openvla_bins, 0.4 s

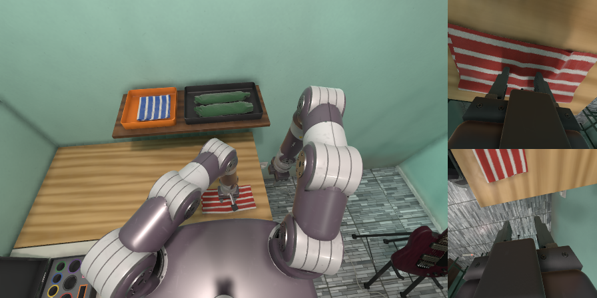R 234 133 896, 1 53 85, -10 -85 52, 50. L 20 252 983, 0 56 83, 99 -9 7, 54. Base. Head -6 56. Camera 1731, 0 -56 -83

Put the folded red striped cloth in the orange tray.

128 128 128 128 128 128 136 128 128 128 128 128 128 139 128 128 128 128 128
